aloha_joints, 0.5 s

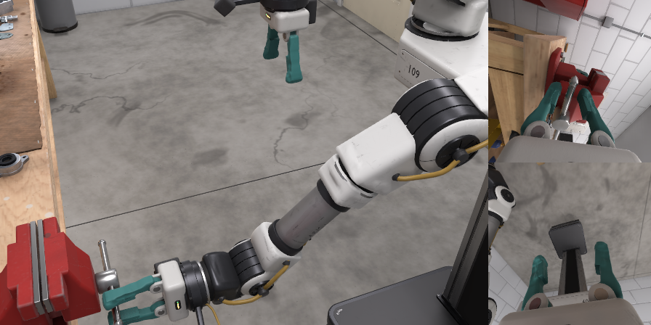R joints -11 9 -1 116 0 55 10, 409 -117 1051, 0 0 -100, 0 -100 0, 72. L joints -8 96 10 47 8 -55 76, 726 76 843, 100 1 0, 0 0 100, 25. Torso joints 685. Camera 704 518 1396, -27 -75 -61, -94 35 -1
[-0.133, 1.683, 0.166, 0.813, 0.145, -0.952, 1.318, 0.35, -0.193, 0.155, -0.019, 2.029, 0.003, 0.958, 0.172, 1.00, 0.685]

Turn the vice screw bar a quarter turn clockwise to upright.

[-0.132, 1.675, 0.166, 0.827, 0.145, -0.959, 1.319, 0.00, -0.194, 0.147, -0.018, 2.036, 0.003, 0.957, 0.174, 1.00, 0.685]
